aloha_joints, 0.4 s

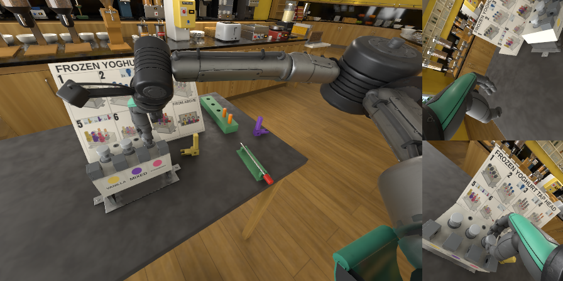R joints 113 35 -94 114 66 -75 73, 497 -9 156, 1 2 -100, 98 19 2, 17, tips 14 29 124, 23 61 125, 5 61 125, -10 43 56, -22 42 51. L joints 70 112 -41 135 93 -62 9, 395 367 217, 10 24 -96, -95 32 -2, 38, tips 15 -20 124, 24 -73 125, 6 -73 126, -10 -40 66, -21 -39 59. Torso joints 220. Base. Head -22 33. Camera 149 -33 427, 68 -31 -66, -36 -93 6
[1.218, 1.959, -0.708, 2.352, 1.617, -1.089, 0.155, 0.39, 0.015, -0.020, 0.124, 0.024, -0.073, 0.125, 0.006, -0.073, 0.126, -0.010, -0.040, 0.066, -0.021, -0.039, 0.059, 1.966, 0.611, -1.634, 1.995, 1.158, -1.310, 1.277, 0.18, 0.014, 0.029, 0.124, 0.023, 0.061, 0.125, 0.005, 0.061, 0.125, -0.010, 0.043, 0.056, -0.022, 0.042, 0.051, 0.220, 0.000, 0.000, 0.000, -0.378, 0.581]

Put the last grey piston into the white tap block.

[1.218, 1.960, -0.708, 2.353, 1.618, -1.088, 0.154, 0.39, 0.015, -0.019, 0.124, 0.024, -0.073, 0.125, 0.006, -0.073, 0.126, -0.010, -0.041, 0.065, -0.021, -0.039, 0.059, 1.967, 0.611, -1.634, 1.995, 1.159, -1.311, 1.277, 0.04, 0.014, 0.028, 0.124, 0.023, 0.062, 0.125, 0.005, 0.062, 0.125, -0.010, 0.043, 0.055, -0.021, 0.042, 0.051, 0.220, 0.000, 0.000, 0.000, -0.377, 0.581]
